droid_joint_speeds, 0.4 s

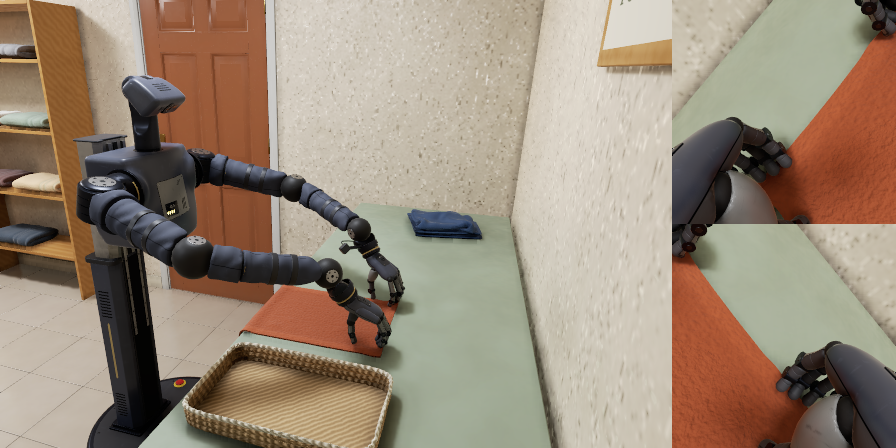R joints 76 19 -90 51 71 -43 19, 736 -115 25, 0 -1 -100, 94 34 0, 47, tips 15 16 124, 21 78 125, 4 78 125, -13 78 121, -27 80 109. L joints 77 18 -93 50 75 -41 17, 738 109 26, -1 0 -100, -93 37 0, 47, tips 15 -16 124, 21 -78 125, 4 -78 125, -13 -78 122, -27 -80 109. Torso joints 664. Base. Camera 923 -1121 691, -25 91 -33, 96 27 2

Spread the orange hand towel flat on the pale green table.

[-0.04, -0.07, 0.02, -0.15, 0.03, 0.03, -0.06, 0.51, 0.000, 0.000, 0.000, 0.000, 0.000, 0.000, 0.000, 0.000, 0.000, 0.000, 0.000, 0.000, 0.000, 0.000, 0.000, -0.05, -0.06, 0.01, -0.13, 0.01, 0.04, -0.06, 0.51, 0.000, 0.000, 0.000, 0.000, 0.000, 0.000, 0.000, 0.000, 0.000, 0.000, 0.000, 0.000, 0.000, 0.000, 0.000, 0.000, 0.000, 0.000, 0.000]
